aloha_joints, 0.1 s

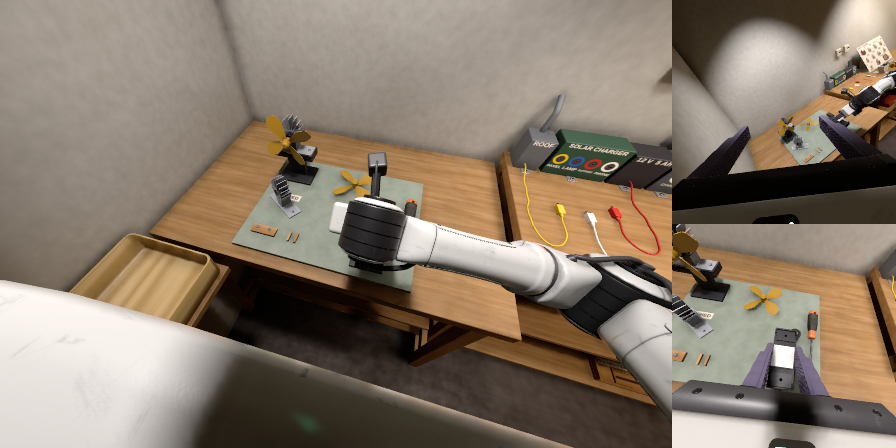R joints 62 9 -80 114 -156 108 87, 461 19 147, 65 -1 -76, -1 -100 0, 38. L joints 129 127 -51 116 -45 94 -23, 207 439 525, 87 -39 -30, -46 -87 -20, 128. Torso joints 391. Base. Head 15 53. Camera 141 19 552, 58 16 -80, 26 -97 0
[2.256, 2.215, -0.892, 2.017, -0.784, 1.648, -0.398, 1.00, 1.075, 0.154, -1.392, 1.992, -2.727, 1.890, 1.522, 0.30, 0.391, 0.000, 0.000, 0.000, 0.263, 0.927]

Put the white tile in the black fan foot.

[2.255, 2.213, -0.889, 2.016, -0.784, 1.649, -0.397, 1.00, 1.097, 0.159, -1.412, 1.992, -2.703, 1.876, 1.543, 0.22, 0.390, 0.000, 0.000, 0.000, 0.264, 0.926]
